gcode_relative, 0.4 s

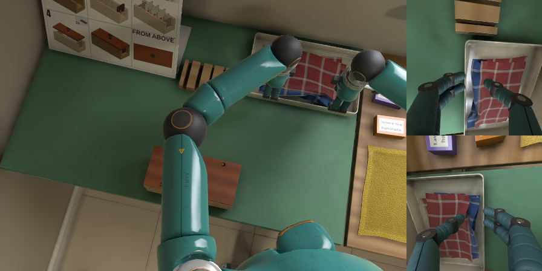R 579 -113 86, 12 -1 -99, -98 13 -12, 33, tips 0 -26 145, 12 24 147, -12 24 147. L 603 70 86, 13 -2 -99, 98 -13 13, 32, tips 0 26 146, 12 -24 147, -12 -24 146. Base. Camera 95 217 1121, 31 3 -95, 9 -100 -1

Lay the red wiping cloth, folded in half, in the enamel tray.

T1 G91 G1 X-63.8 Y9.6 Z53.8 A0.7 B6.2 C0.0 S70.0
T1 M100 (thumb) 0.0 -22.3 0.1
T1 M100 (index) 0.0 22.2 0.1
T1 M100 (middle) 0.0 22.2 0.1
T2 G91 G1 X-64.7 Y8.3 Z54.3 A0.8 B6.3 C0.1 S69.9
T2 M100 (thumb) 0.0 22.2 0.1
T2 M100 (index) 0.0 -22.2 0.1
T2 M100 (middle) 0.0 -22.0 0.1
